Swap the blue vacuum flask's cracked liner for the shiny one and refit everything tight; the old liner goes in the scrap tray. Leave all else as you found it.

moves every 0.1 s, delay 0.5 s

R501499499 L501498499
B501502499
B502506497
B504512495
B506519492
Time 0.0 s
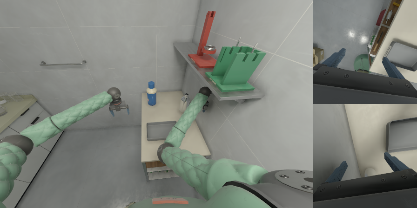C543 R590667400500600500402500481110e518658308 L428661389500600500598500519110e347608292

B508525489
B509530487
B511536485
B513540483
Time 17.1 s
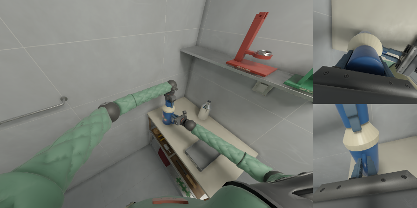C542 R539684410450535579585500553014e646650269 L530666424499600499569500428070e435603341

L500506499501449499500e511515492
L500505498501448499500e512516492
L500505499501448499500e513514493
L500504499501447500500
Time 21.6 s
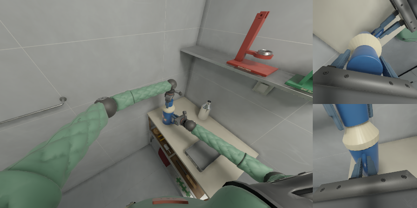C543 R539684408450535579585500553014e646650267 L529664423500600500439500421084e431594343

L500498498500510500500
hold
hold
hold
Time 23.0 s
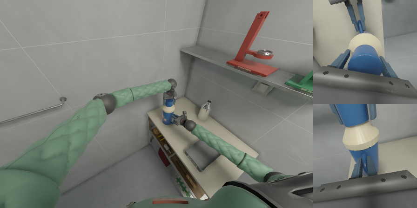C543 R539684408450535579585500553014e646650267 L529664423500600500401500489084e431590344

L500498499500494500490
L500498498501482500500
L500498498501468500500
L499498499500456500500e510506498
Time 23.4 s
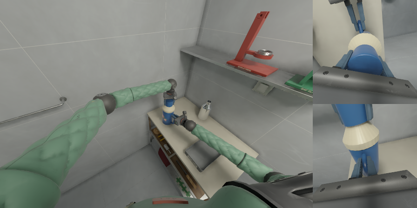C543 R539684408450535579585500553014e646650267 L529664423500600500401500489069e430590344

L499498499500448500500
L500498498500446500500
L500498498500446500500
L499498498500446500500e512509498
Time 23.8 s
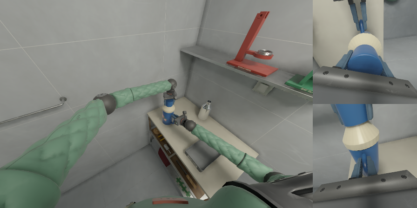C543 R539684408450535579585500553014e645650267 L529664423500600500404500471069e431592344

L499498498500447500500
L499498498500445499500
L500498498500446499500e512510497
L500498498500446500500
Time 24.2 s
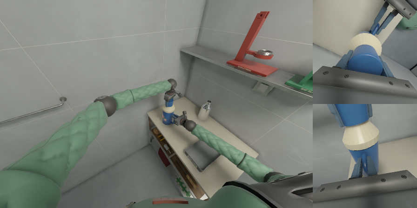C543 R539684408450535579585500553014e646650267 L529663423500600500452500412069e431596342

L500498498499446499500
L500498498500447499500
L500498498500447499500e514511496
L500498498500447499500
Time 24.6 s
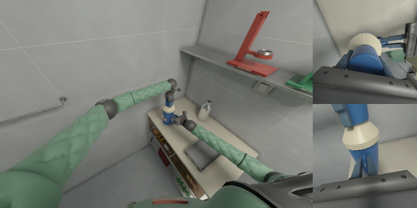C543 R539684408450535579584500554014e646650267 L529663423500600501541501409069e431599341

L500498498500446499500
L500498498500445499500e514512495
L500498498500446499500
L500498498500447499500
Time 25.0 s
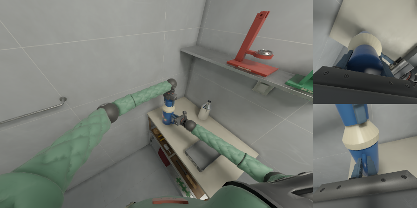C543 R539684408450535579585500553014e646650267 L529663423500600501591501458069e433605339

L500498498500446499500e516512494
L500498498500446499500
L500497498500445499500
L501497498501447499500e517510494
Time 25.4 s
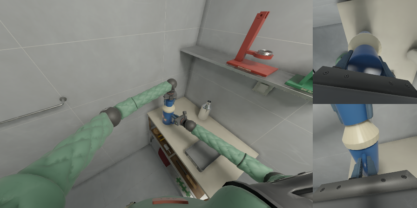C543 R539684408450535579585500553014e645650267 L529663423499600500593500537069e436610336

L500496498500453499500
L500496499500463499500
L500496499500477499500
L500497498500490500500
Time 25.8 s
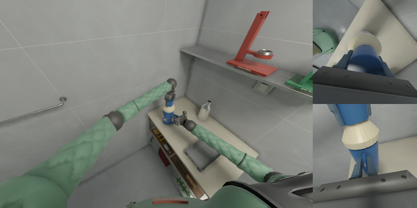C543 R539684408450534579585500553014e646650267 L529663423500600500526500597069e440617333

L500498498501498500500
hold
L499498499500500499500
L499490499
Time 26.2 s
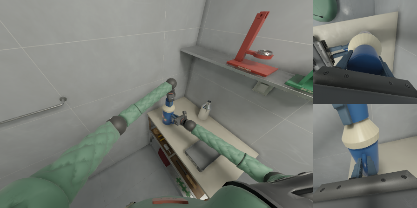C543 R539684408450535579585500553014e645650267 L529662423500600500470500595069e443622330

L499477499
L498467500500501499500e503483510
L494464502
L484469507500501500500
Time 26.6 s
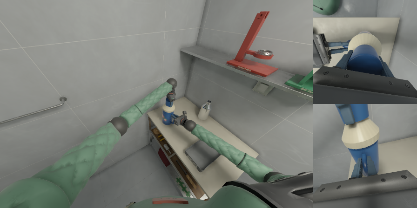C543 R539684408450535579585500553014e645650267 L529662423500600501468499595069e443622330

L473479515500502500500
L464491521499504500500
L457500526500504500500
L458509525501504500500
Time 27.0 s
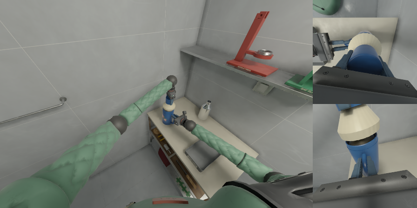C543 R538684408450535579585500553014e645650267 L529653423501600500469500595069e441618333

L463521521500505500500e493491504
L472533516500506500500e499496502
L484542509501505500500e508504499
L493550503501505500500e515508496
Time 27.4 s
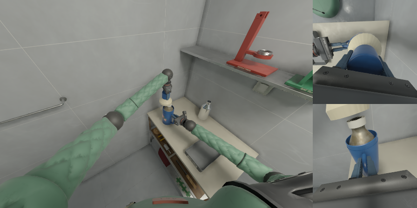C543 R538684408450535579585500553014e645650267 L516646431501600499473501596069e435613335

L499551499501505500500e519509496
L500553498501504500500e522509496
L500553498501504500500e525507498
L500552498500505500500
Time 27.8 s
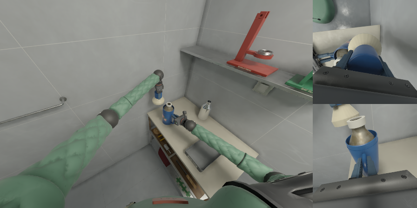C543 R539684408450535579585500553014e646650267 L503658440501600499480501598069e431613335

L499551498500505500500
L500544498501504500500
L499537497501503500500
L500528497
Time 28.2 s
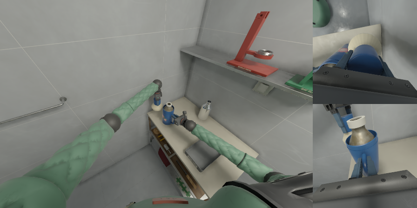C543 R539684408450535579585500553014e646650267 L502681441501600500487500599069e436619332

L499519497
L500511497
L498503497
L498499498
